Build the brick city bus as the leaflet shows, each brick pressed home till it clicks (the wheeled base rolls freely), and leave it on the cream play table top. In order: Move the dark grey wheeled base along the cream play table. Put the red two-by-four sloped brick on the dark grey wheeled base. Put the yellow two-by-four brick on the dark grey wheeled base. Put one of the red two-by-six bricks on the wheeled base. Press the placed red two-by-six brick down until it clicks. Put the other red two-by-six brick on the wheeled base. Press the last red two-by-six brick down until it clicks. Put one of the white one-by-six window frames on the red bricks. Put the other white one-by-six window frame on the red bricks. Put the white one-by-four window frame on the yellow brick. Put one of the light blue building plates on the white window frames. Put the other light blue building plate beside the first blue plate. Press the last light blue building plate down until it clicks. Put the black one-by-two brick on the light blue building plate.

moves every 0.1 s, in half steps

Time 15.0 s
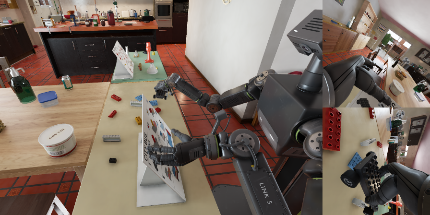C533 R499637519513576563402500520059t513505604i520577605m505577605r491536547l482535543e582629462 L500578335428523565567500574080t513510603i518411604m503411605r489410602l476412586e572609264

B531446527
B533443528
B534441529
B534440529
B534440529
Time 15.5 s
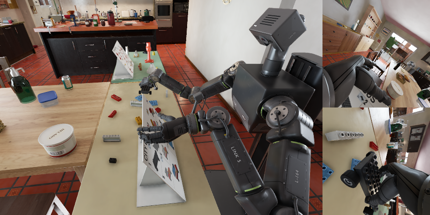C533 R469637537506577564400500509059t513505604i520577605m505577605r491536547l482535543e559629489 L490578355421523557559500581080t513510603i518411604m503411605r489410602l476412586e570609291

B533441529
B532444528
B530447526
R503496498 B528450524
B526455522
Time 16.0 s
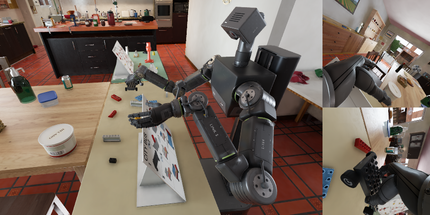C533 R440637551500577564400500499059t513505604i520577605m505577605r491536547l482535543e534629513 L480577372416523549550500587080t513510603i518411604m503411605r489410602l476412586e566609317

B523461520
B519467517
B515473513
B510480509
B506488506
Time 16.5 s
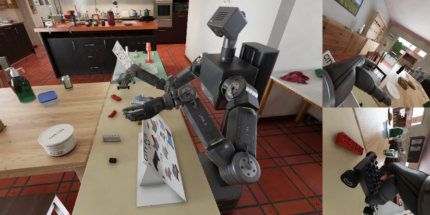C533 R425637557496577564400500494059t513505604i520577605m505577605r491536547l482535543e518630525 L474578380413523544546500589080t513510603i518411604m503411605r489410602l476412586e562609331

hold
hold
hold
Rt499518499r500501500
hold
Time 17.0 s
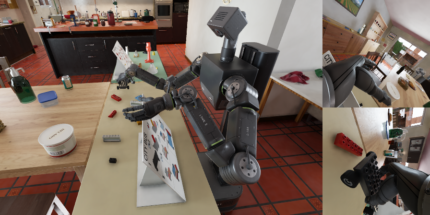C533 R424637557496576564400500494059t512505604i520577605m505577605r491536547l482535543e517630525 L474578379413523544545500589080t513510603i518411604m503411605r489410602l476412586e562609332

hold
hold
hold
R510500500500498500500
R522502503500496500500
R543504507500490500500
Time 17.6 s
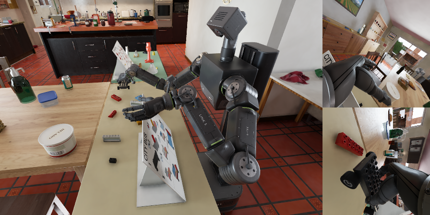C533 R425637557496577564400500493059t512505605i520576605m505577605r491536547l482535543e518630526 L473578380413523544545500589080t513510603i518411604m503411605r489410602l476412586e562609332

R563506513500484500500
R582508518500474500500
R594506521500468500500t501519498
R601504523500462500500
R603504522500460500500
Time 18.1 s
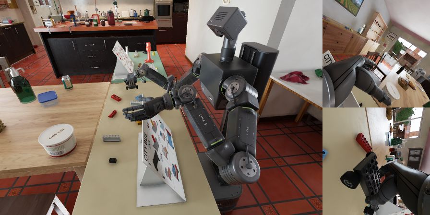C533 R441639560484577562403500475059t512505604i520576605m505577605r491536547l482535543e534639534 L474577380413523544545500589080t513510603i518411604m503411605r489410602l476412586e562609332

R600504522501458502500
R597504521501456502500e618498576
R597504521503456500500e620488574
R597506521502456499500e617484561
R597512521502456499500t502518499
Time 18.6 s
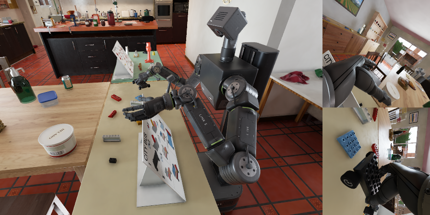C533 R460640565465576555415500447058t512506604i520577605m505577605r491536547l482535543e559640548 L474577380413523544545500589080t513510603i518411604m503411605r489410602l476412586e562609332

R597520521500458500500
R589532520500464500500
R575544518500470500500
R551552514500478500500
R532554508500486500500
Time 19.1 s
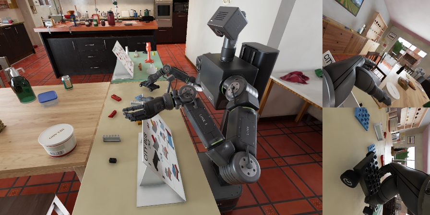C533 R476647568452575545432500427059t513505605i520576605m505577605r491536547l482535543e578638551 L474577380413523544545500589080t513510603i518411604m503411605r489410602l476412586e562609332

R515544503
R508532501
R503516500
hold
hold
